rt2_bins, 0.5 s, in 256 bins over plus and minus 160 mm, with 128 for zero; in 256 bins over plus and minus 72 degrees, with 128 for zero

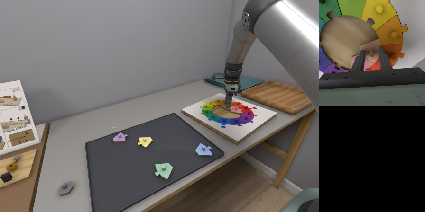R 568 -322 39, 0 0 -100, 75 -66 0, 32. Base. Camera 95 323 437, 79 -39 -47, -47 -88 -7

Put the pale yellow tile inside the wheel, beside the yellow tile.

0 128 185 158 128 128 144 182 128 128 128
